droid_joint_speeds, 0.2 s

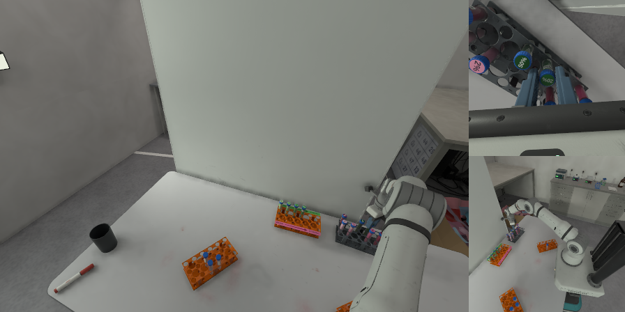R joints 29 68 57 0 54 -59, 680 -347 95, 1 0 -100, 50 -87 1, 22. Torso joints 574. Base. Camera 11 165 872, 81 14 -57, 18 -98 0

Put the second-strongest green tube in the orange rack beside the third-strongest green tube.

[0.00, -0.01, 0.02, 0.00, -0.01, 0.00, 0.86, 0.000, 0.000, 0.000, 0.00]
